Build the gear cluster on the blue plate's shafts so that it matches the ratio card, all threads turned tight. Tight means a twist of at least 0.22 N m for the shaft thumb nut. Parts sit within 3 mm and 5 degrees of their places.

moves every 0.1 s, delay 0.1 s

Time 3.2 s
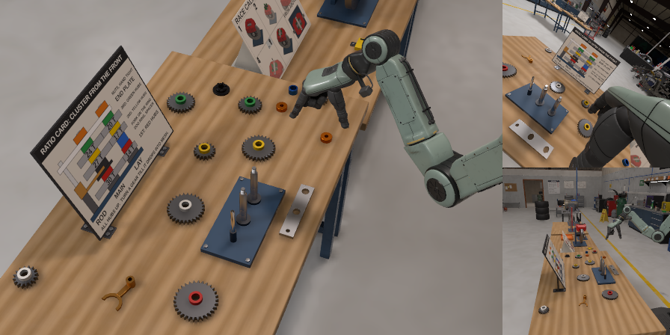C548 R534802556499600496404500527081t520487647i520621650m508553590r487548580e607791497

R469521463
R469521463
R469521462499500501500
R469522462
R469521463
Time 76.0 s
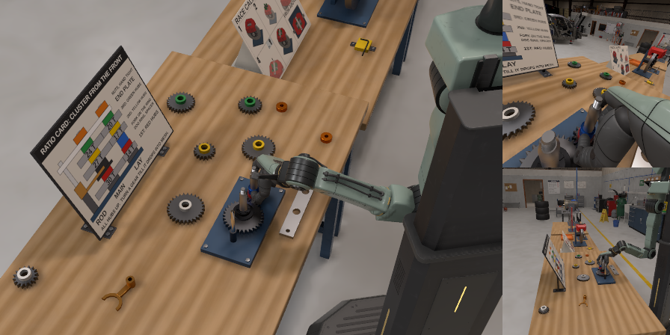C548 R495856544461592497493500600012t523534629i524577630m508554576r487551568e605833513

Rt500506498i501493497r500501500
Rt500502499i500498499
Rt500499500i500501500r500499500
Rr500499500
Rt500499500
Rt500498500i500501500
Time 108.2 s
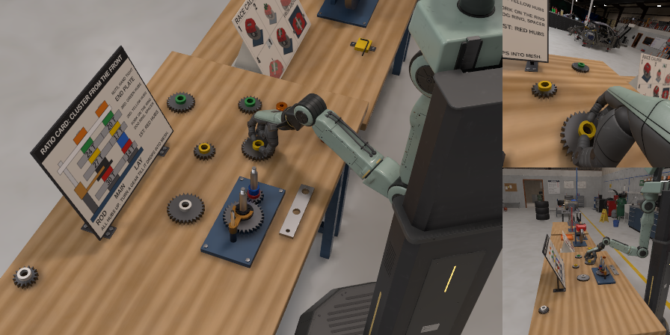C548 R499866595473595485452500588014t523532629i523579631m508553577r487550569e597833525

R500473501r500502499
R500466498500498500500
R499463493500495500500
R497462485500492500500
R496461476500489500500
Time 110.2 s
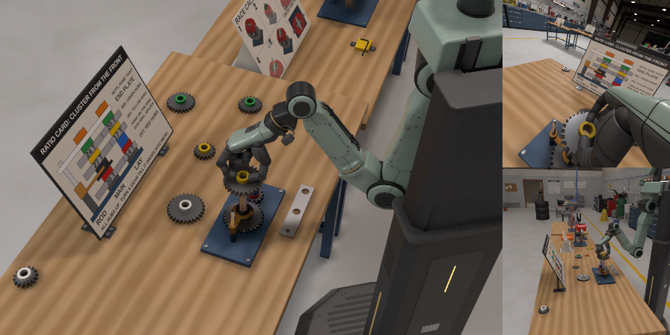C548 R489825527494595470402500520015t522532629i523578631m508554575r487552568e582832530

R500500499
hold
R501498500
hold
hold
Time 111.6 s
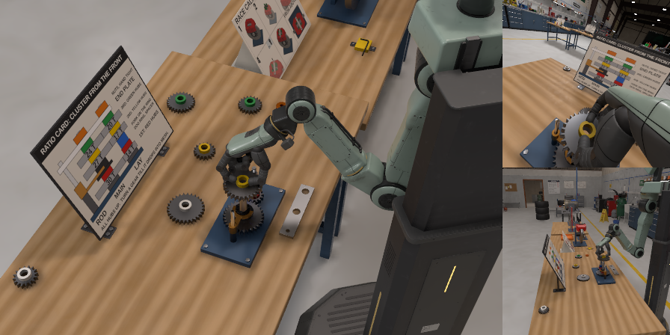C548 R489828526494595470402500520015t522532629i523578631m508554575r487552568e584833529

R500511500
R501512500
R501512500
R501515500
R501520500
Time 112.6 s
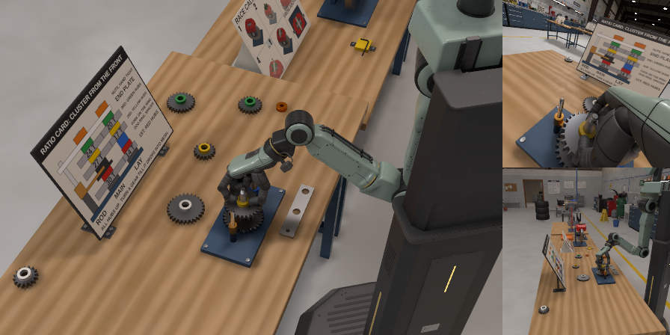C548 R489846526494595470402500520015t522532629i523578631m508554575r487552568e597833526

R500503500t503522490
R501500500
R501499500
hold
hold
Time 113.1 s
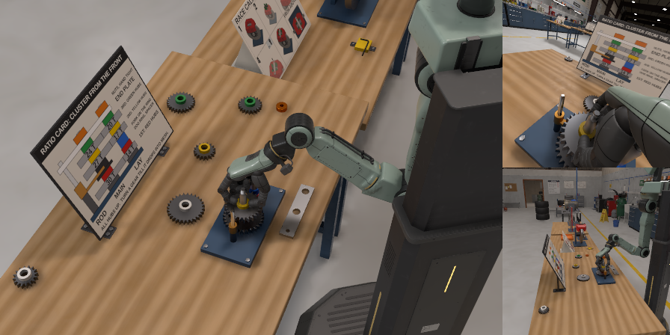C548 R489848526494595470402500520015t522532629i523578631m508554575r487552568e598833526

hold
R500501500t502512495i502488494
Rt500499500i500499500
Ri500501500
hold
Rt500499500i500501500
Rt500498500i500501500
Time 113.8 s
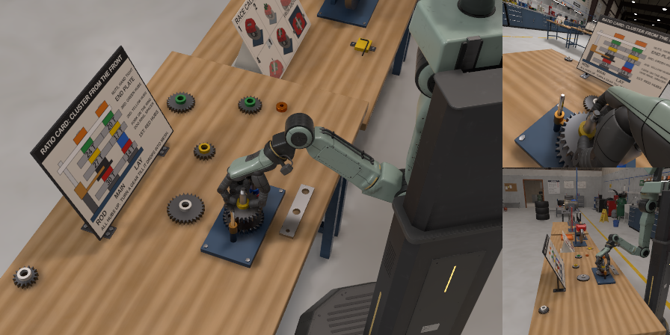C548 R489848526494595470402500520017t522531629i523580631m508554575r487552568e598833526

Rt500494500i500505500m500500501r500500501
Ri499506499m500499506r500498505
Ri499506499m500498509r500497508
Rm500498509r500497508
R500497500t500501500i500499500m500500508r500499507
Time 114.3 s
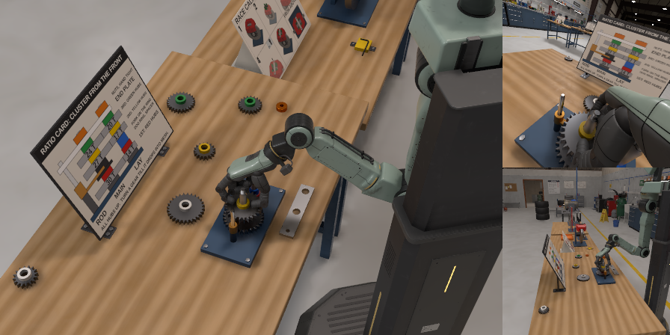C548 R489848526494595470402500520025t523525629i522587630m508552583r487549574e598833526

R501491500t500502499
R500483500
R499474501
R498470505t500499500i500501500
R496471511i500502500
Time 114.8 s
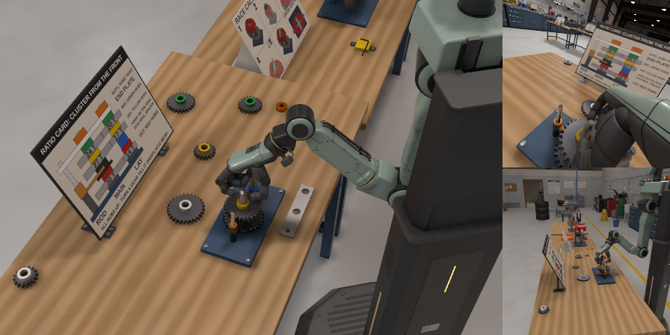C548 R489839526493595470402500520023t522527628i523585630m508552589r487548579e594833527

R493475518
R491481526
R487489535
R484497544
R482504548
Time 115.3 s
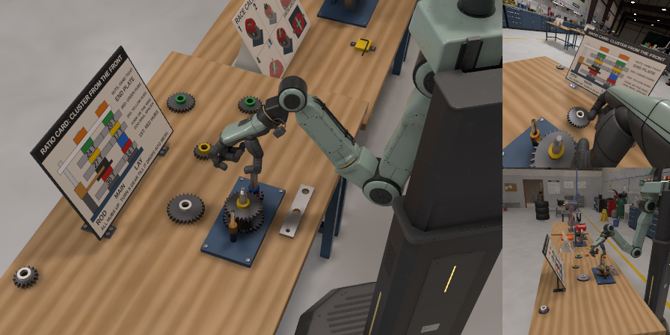C548 R483829541494595469402500520024t522526628i523587630m508552589r487548579e580832532

R482510549
R483515549
R483517548
R483520546
R482522545
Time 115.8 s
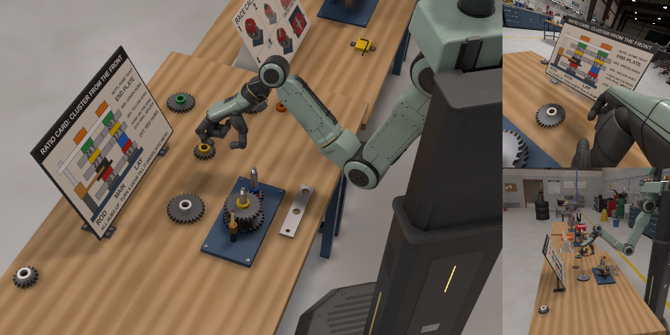C548 R473836568494595469402500519024t522526628i523587630m508552589r487548579e569828543

R483524545
R483525544
R485525539
R488523532
R490519523
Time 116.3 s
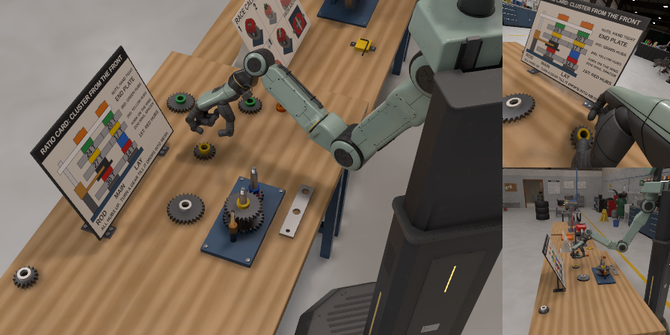C548 R464849591494595469402501519025t522526628i523587630m508552589r487548579e561823555

R493514515
R496509508
R499504502
hold
hold
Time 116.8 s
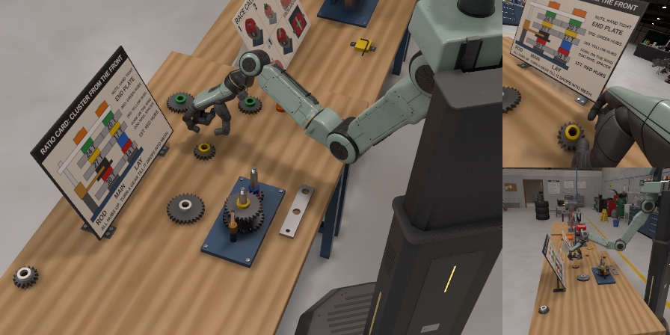C548 R462855597494595469402500520025t522526628i523587630m508552589r487548579e559821559

hold
R498504498
R497509495
R496514491
R496517490
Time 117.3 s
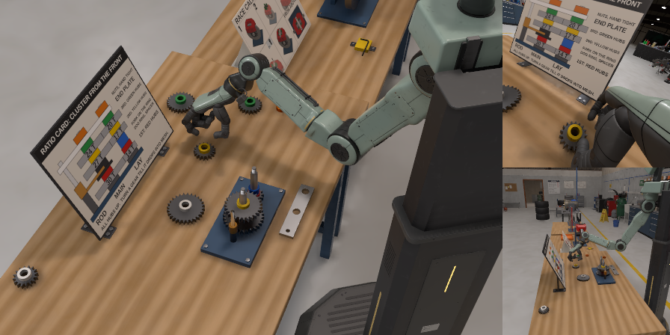C548 R461857596494595470402500520025t522526628i523587630m508552589r487548579e559821558

R496517490
R497515491
R498511493
R499506496
hold
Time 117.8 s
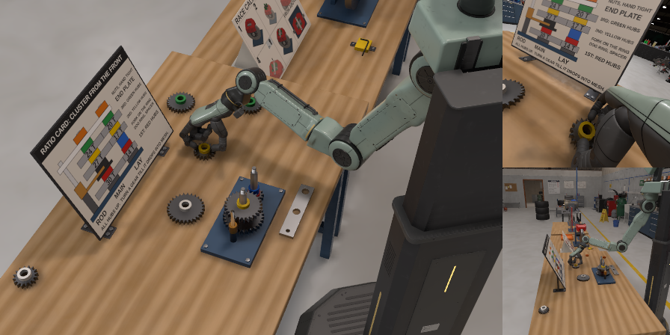C548 R459865591494595470402500520025t522526628i523587630m508552589r487548579e560823554

hold
Rt500501500i500498500
Rt500505500i500495500
Ri500495500
Ri501495500
Ri501495500
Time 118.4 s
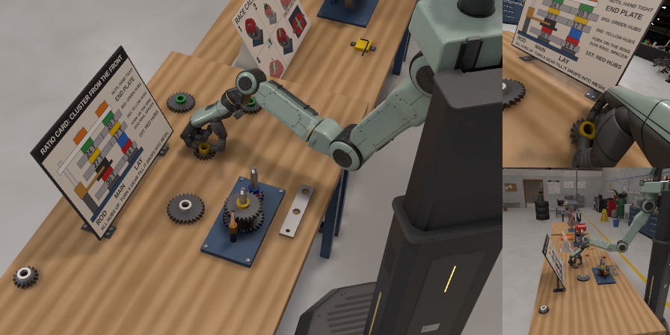C548 R459866591494595470402500520018t522530628i523582630m508552589r487548579e560823554

Rt500497500i500498500
Rt500503499i500496498m500500499r500500499
R500500500t501509497i502491496m500500496r500500496
Rt501514496i502486494
Rm500500496r500500496
Rt501515495i503485494m500500496r500500497
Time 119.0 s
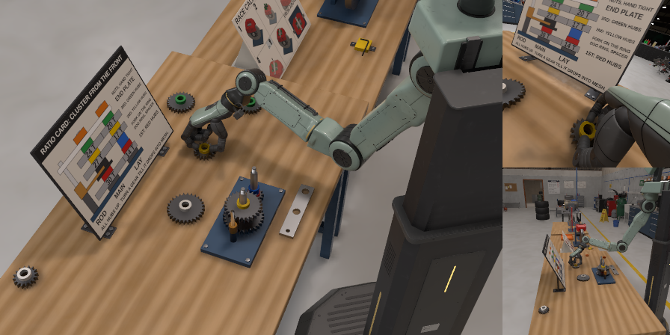C548 R459866591494595470402500520015t523531628i523579630m508553586r487549576e560823554

Rm500500496r500500497
Ri503484493m500500496r500501497
Rm500500496r500501497
R500497500
R500493500m500501497r500501497
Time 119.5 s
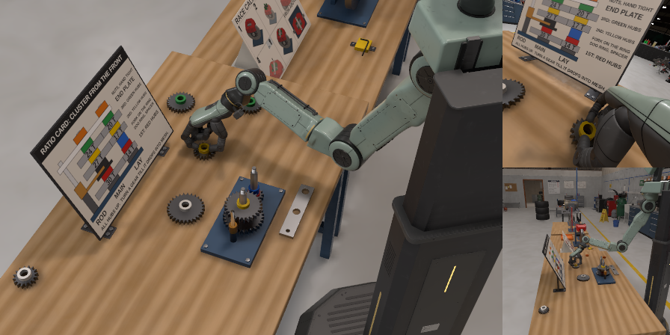C548 R459866591494595470402500520015t522532629i524579631m508553579r487549571e560823554

R501489499
R502487498
R505482494500499500500m500501499r500501499
R508477489
R514472482
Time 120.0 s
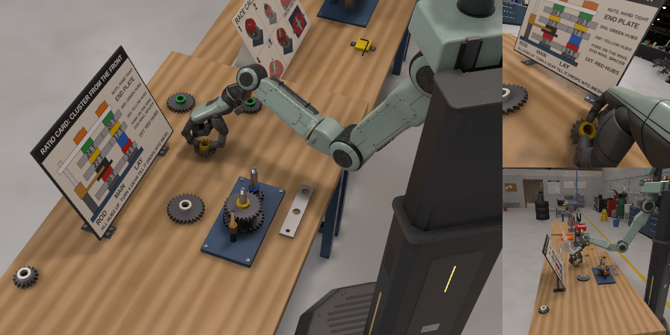C548 R460860590494595470402500519015t522532629i524579631m508554576r487551568e561823554

R520468476500499500500
R523466472
R523468470
R524470469499498499500
R524471468
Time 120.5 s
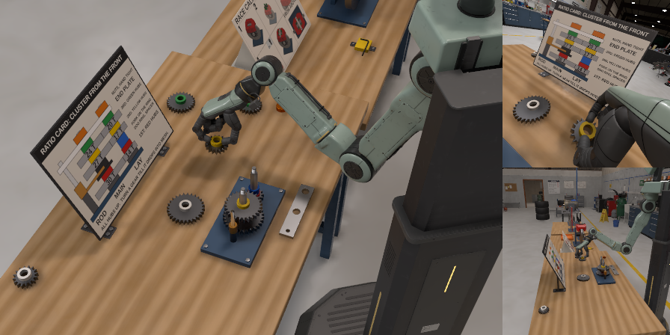C548 R471843576493595471402499519015t522532629i524579631m508555576r487551568e568827547

R525472467499498499500
R526474466
R527476465499498500500
R527480465
R525486466
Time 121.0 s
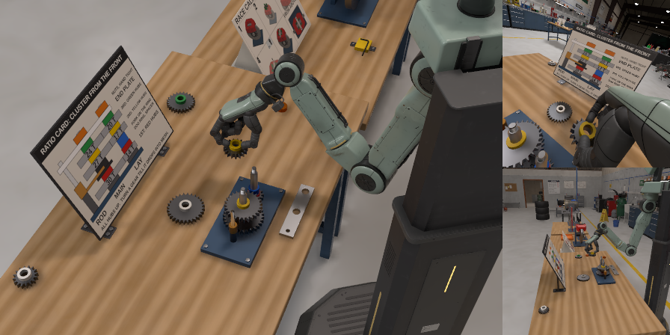C548 R485828558494595470401499516015t522532629i524579631m508555576r487551568e575830540

R522492470499499499500
R515498479
R508501488
R504503495
R502503497
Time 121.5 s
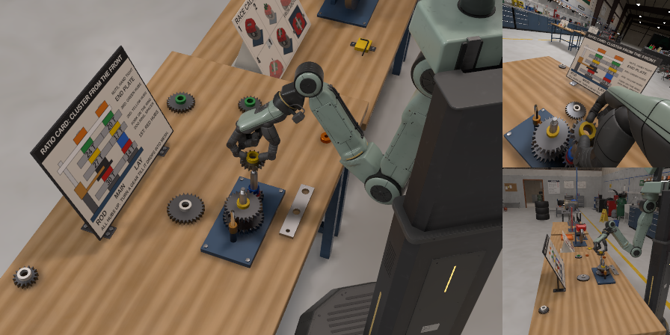C548 R495825544495595470401500515015t522532629i524579631m508555576r487551568e582832533

hold
hold
hold
R500503501500498500500
R500507500500497500500t502515493i502485493
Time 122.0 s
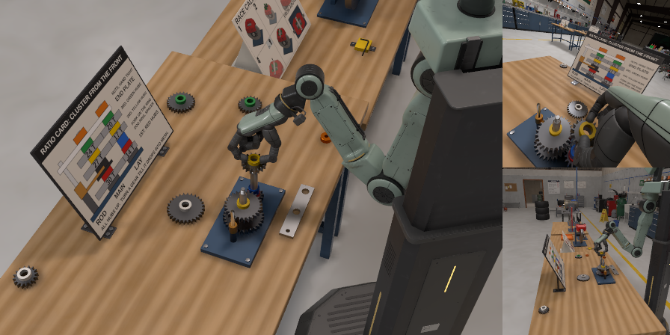C548 R496826544495595469401500515015t522532629i524579631m508555576r487551568e584832533

R500510500
R500513500
R500514500
R501514500
R501517500
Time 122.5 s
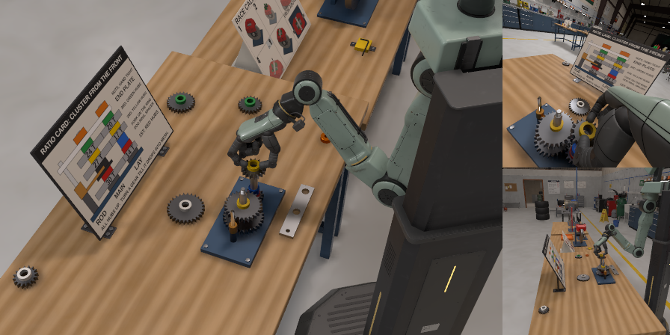C548 R495832544496595469401500512015t523532629i523579631m508555576r487551568e587833531

R500520501
R500519500
R500516500
R500511500
R500506500
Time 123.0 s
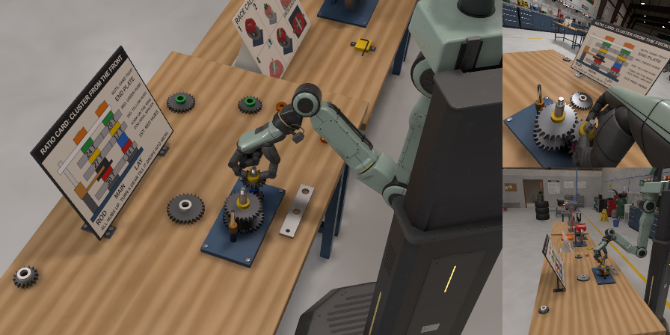C548 R496843544496595469401500512015t523532629i523579631m508555576r487551568e593833527

R500504500
R500504501
R500504501
R500504500
R500504500
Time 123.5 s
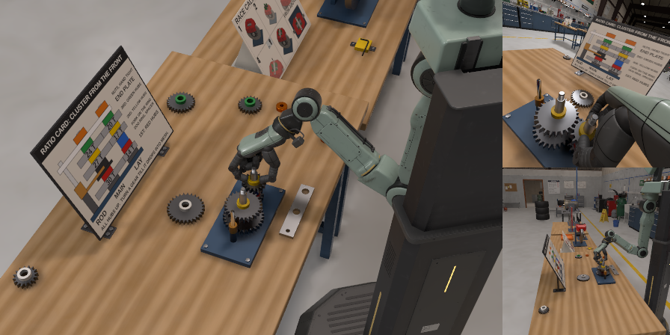C548 R496846544496595469401500512015t523532629i523579631m508555576r487551568e595833527

R500504500
R500503500
R500502500
hold
hold
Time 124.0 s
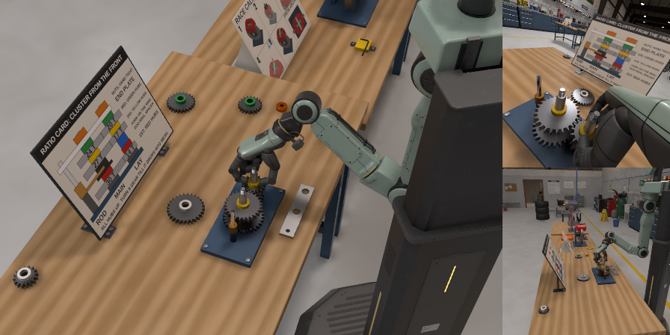C548 R496848544496595469401500512015t523532629i523579631m508555576r487551568e596833526

R500501500t500508497i501492497
Rt500499500i500499500
Ri500501500
Rt500499500
Rt500499500i500501500
Rt500498500i500501500
Rt500495501i499504500
Rt500496500
Rt500499500m500499503r500499503
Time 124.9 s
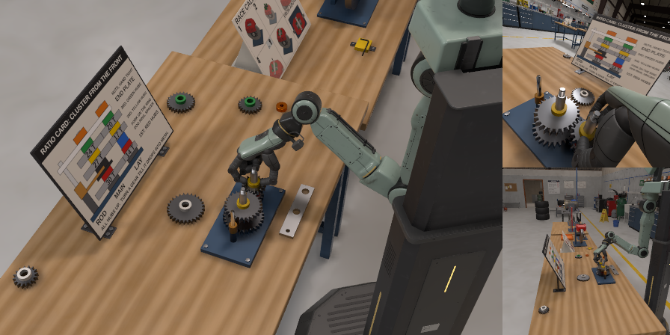C548 R496848544496595469401500512021t523528629i523582631m508555576r487551568e596833526

Rm500499504
R499497502t500499499i500503499m500499506r500498506
R499493504500501500500m500500507r500499506
R498487509500502500500t499499500m500500507r500499506
R496482516500503500500m500499506r500499505
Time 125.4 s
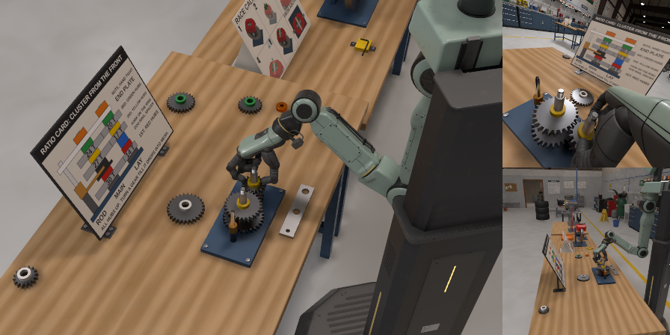C548 R495847544496595469401500513025t523526628i522587630m508553583r487549574e595833526

R492479525500505500500
R487480535500506500500m500500502r500500502
R483484541500508500500
R480490545500509499500
R479495546501510500500
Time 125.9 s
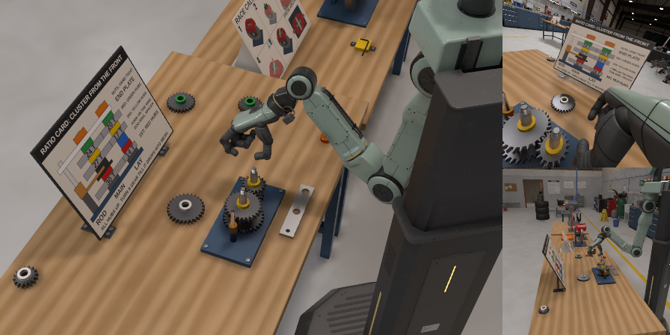C548 R489837560493595470403500523025t522526629i522587630m508553589r487548579e583832535

R478499546501511500500
R478503545501512500500
R478506545501512500500
R477508545501512501500
R477509545501513501500
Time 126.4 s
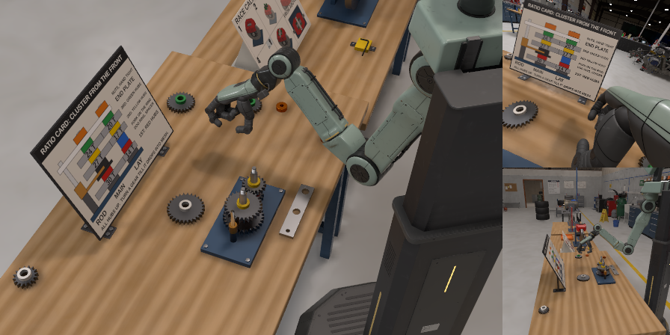C548 R477837586488595471410501543025t522526629i522587630m508553589r487549579e570828547

R477510544501513500500
R477511543501512500500
R477512543502512501500
R476514544502512501500
R476514543501511500500
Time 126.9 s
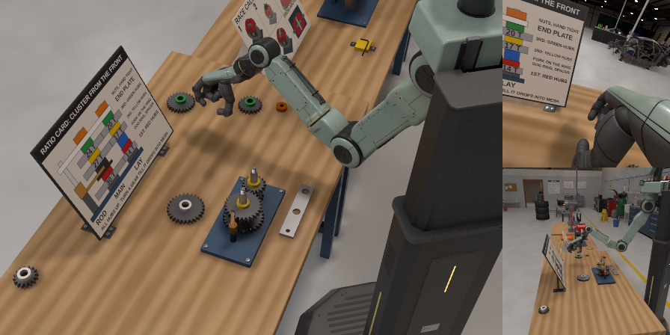C548 R464842611481595475422501562025t522526629i522587630m508553589r487549579e560822557

R477515543501510500500
R477515542502509501500
R478514540502508501500
R479513536501507501500
R482512532502505501500
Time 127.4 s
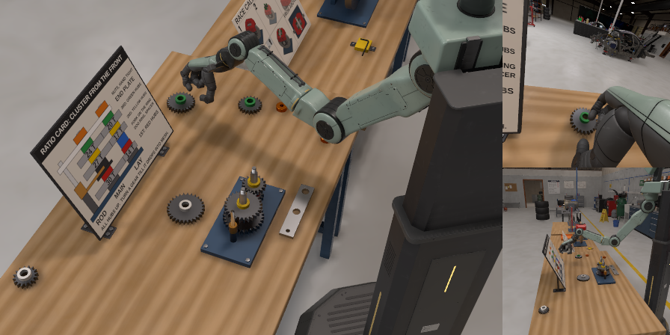C548 R450850635478595478434501575025t522526629i522587630m508553589r487549579e549811570

R486509525502503500500
R490506517
R494503510
R497502504
hold
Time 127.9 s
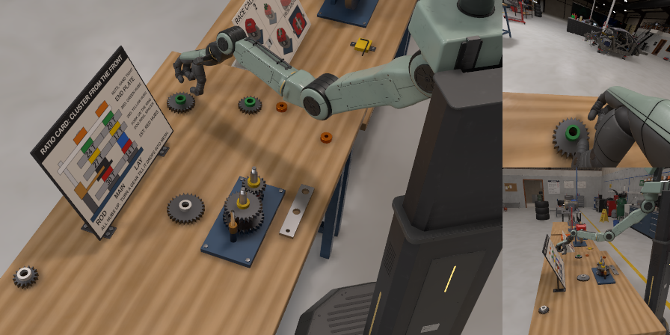C548 R443854647477595480437501578025t522526629i522587630m508553589r487549579e541800579

hold
hold
hold
hold
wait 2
R498503499
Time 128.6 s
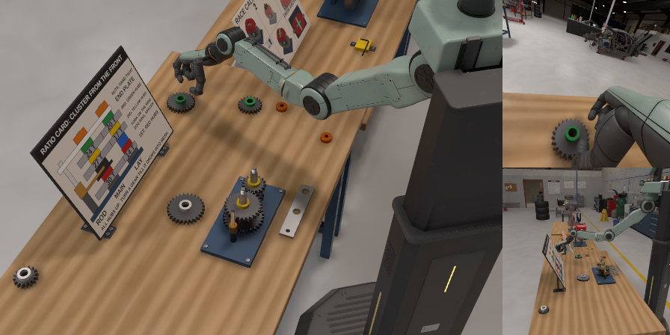C548 R443855648476595481437500578025t522526629i522587630m508553589r487549579e541800578

R497507497
R496510497500500501500
R495513497
R493517496
R492518495
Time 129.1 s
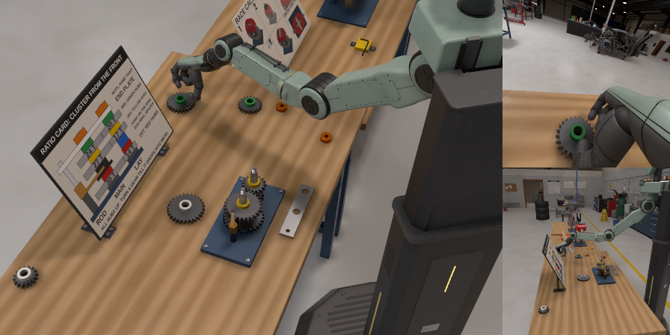C548 R441859646476595481437500578025t522526629i522587630m508553589r487549579e540800578

R493516495
R494513496
R496508498
R499505499
R500505499
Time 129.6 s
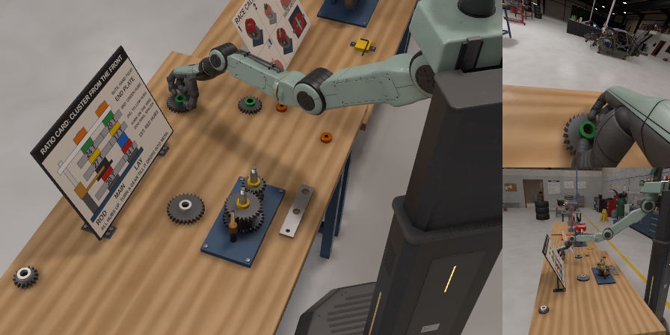C548 R437866644475595481437500578025t522526628i522587630m508553589r487549579e537796579

Ri500499501
Rt500501501
Rt500505500i500496500
Ri500495500
hold
Ri501496501
Ri501496501
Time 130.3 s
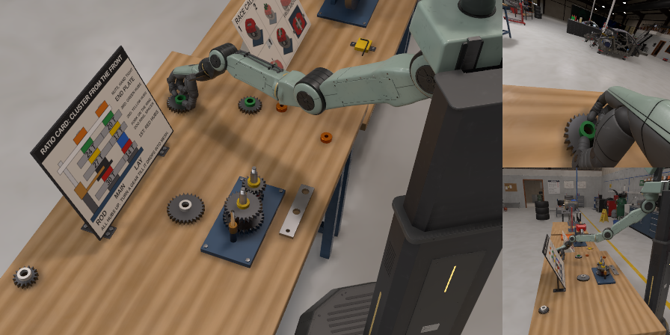C548 R437866644475595481437500578019t522529628i523582630m508553589r487549579e537796579

Rt500497501i501496501
Rt500502500i500497499
R501505499t501512497i501490495m500500497r500500497
Rt502520493i503483491m500500496r500500496
Rt502521492i504480490m500500496
Rt501522491i504478489m500500496r500500497
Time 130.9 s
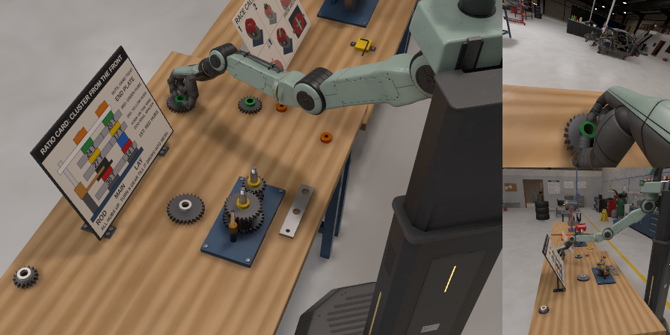C548 R437866644475595481437500578015t523532628i523579630m508553587r487549577e537796579

Rt501522491m500500496r500500497
Rm500500496r500500497
Rm500500496r500501497
Rm500500496r500501497
R501503499
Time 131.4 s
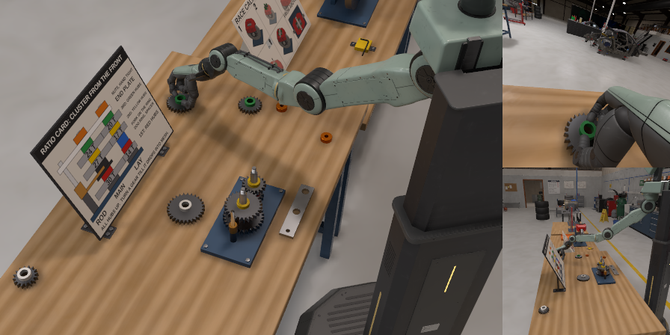C548 R437866644475595481437499578014t523532628i523579630m508553580r487549572e537796579

R501500499m500501497r500501497
R501495499
R501489499t501520491i504479489r500501498
R501485499t501516493i504482491m500500499r499501498
R501485497t501519492i504480490
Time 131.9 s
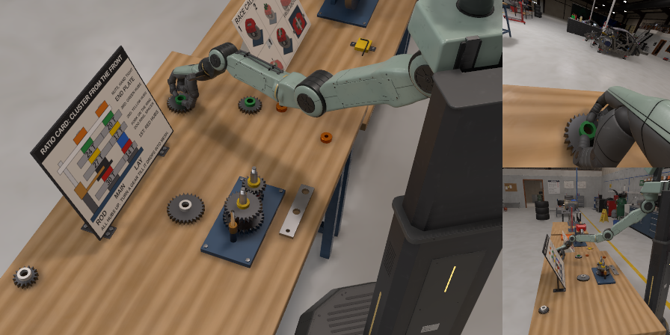C548 R437865644476595481437500578015t523532629i523579631m508554576r487551568e538798578

R504485493500499500500t502521490i504478488r500501500
R506485488500498500500t502522490i503477487
R509483481500497500500
R512482473500496500500
R514479468500495500500t505521490i494479487
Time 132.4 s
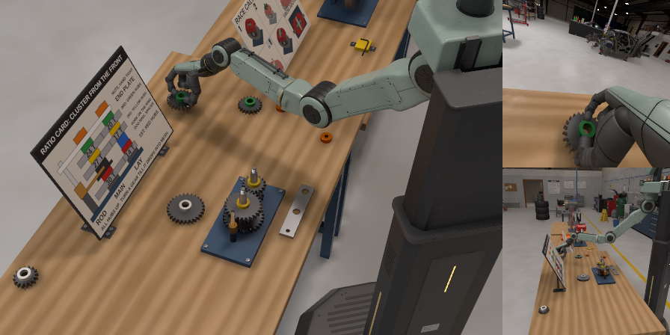C548 R440858638476595480435500576013t520533629i534577632m508554575r486552567e542805573

R516478463499494500500
R517478459499493500500t508521490
R519479456499492500500
R520479453499490500500t509520489i493478485
R520480452499489500500
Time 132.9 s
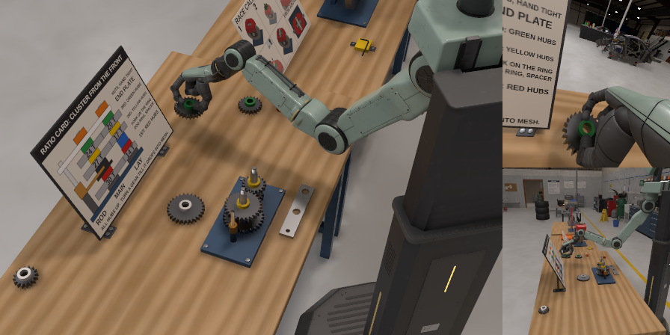C548 R449847617478595478427499568012t519535629i535577632m508554575r486552567e552817561

R520480453499489500500
R520481453499489499500i502477487
R520481451499489499500
R520482451499489500500
R520483451499489500500
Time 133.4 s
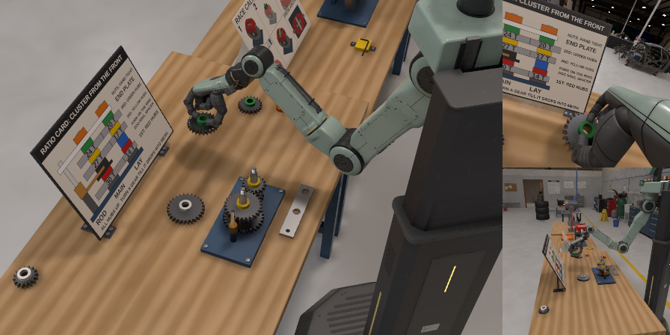C548 R461837591483595474415499553014t526533630i523579632m508554575r486552567e561824550

R521484452499489499500
R521485452499489499500
R520485451499489500500
R520486450499490500500
R521488450499491499500
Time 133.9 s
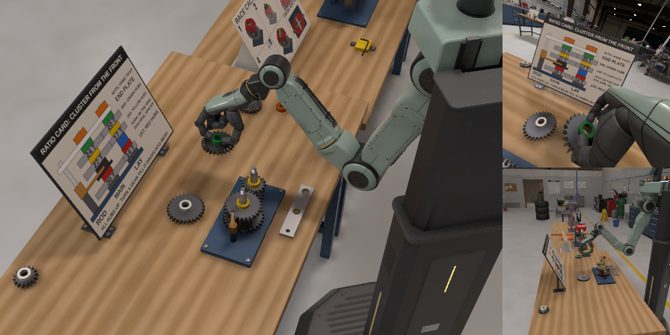C548 R471830566488595472407499537014t526533629i523578632m508554575r486552567e569829541

R521489450499492499500
R521491450499493500500
R520494451499494500500
R517498458499495500500
R513501468t500522489
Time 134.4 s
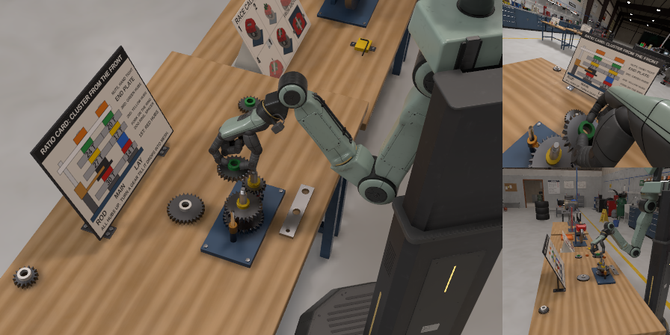C548 R484825536492595471402499522014t526533629i523578631m508554575r486552567e578832532

R508502480
R504502489
R502500496
hold
R500498500
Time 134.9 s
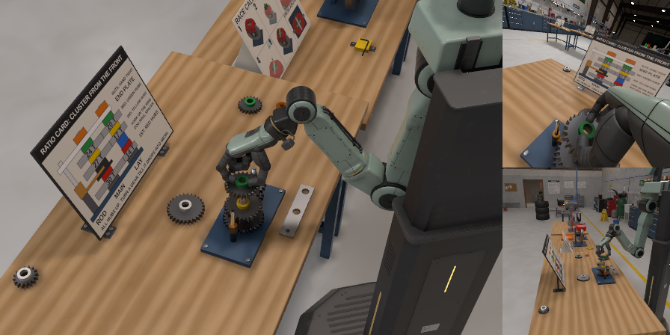C548 R488826526493595470402499520014t525533629i523578632m508554575r486552567e584833529

hold
hold
R501500502500500499500
R501503502
R500507501
R501511501
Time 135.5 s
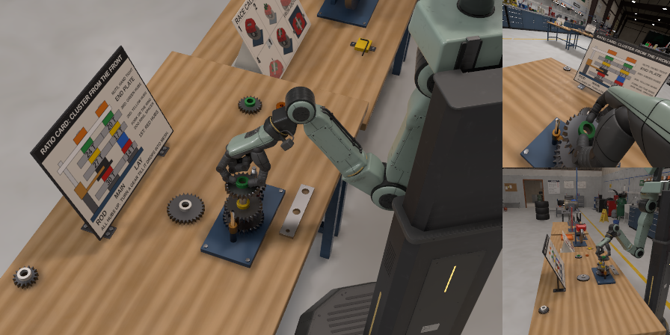C548 R488828526494595469402500520014t525533629i523578632m508554575r486552567e584833529

R501512501
R501512500
R501512500
R501513500
R500514500
